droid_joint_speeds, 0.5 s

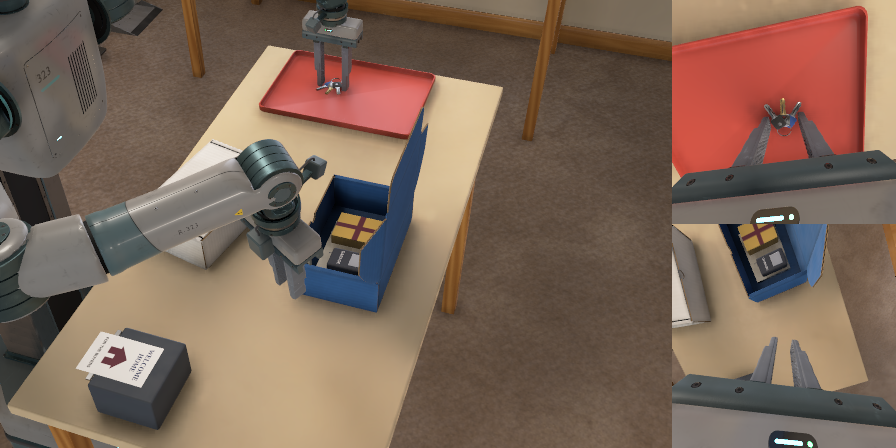R joints 105 45 -95 91 107 -88 -14, 646 -260 182, 0 17 -98, 86 -50 -9, 24. L joints 103 80 -112 114 88 -80 -59, 472 497 16, 0 0 -100, -100 5 0, 50. Torso joints 586. Base. Camera 967 -1016 1106, -22 68 -70, 95 30 -1

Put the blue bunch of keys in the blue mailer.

[0.00, 0.00, 0.00, 0.00, 0.00, 0.00, 0.00, 0.81, 0.11, 0.02, 0.13, 0.02, 0.11, -0.21, -0.01, 0.65, 0.000, 0.000, 0.000, 0.000]
